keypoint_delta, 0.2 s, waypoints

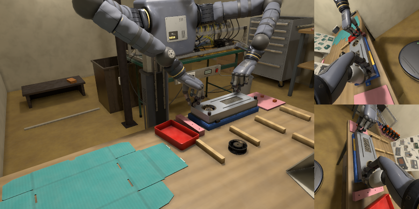R 127 394 845, 0 100 0, 100 0 -4, 2, tips 15 36 124, 24 54 126, 5 53 125, -10 43 56, -22 42 51. L 350 395 972, 0 100 1, 80 0 60, 4, tips 14 -36 124, 24 -55 125, 6 -55 125, -10 -42 56, -22 -42 51. Base. Camera 468, -2 43 90, 100 4 0

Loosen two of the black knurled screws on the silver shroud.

R501500501503500498494500503t502513496i498492497m501497498r500500500l500500500 L499500501496500498506500500t502488496i498505498m500505497r500500500l500500500
